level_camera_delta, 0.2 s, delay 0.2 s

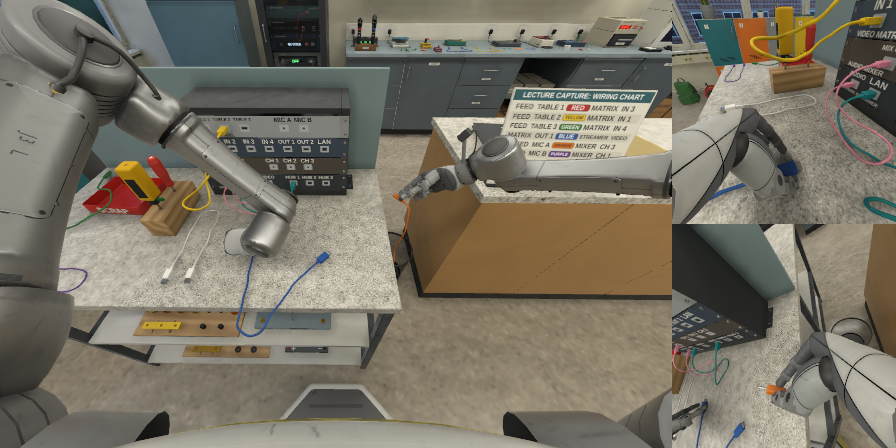R 184 413 475, -85 43 -30, 1 59 81, 2, tips 16 35 135, 19 58 136, 7 48 67, -11 47 60. L -244 527 404, 3 86 51, 100 -4 1, 23, tips 14 -23 134, 16 -78 135, 7 -47 80, -11 -43 72. Base. Head 0 48. Camera 1411, 0 75 67, 100 0 0

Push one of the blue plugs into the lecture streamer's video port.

R500500500500500500498t507516495i502484493m500500500r500501500 L500476470506500502499t500500500i500501500m500500500r500500500 B500500500 E500499
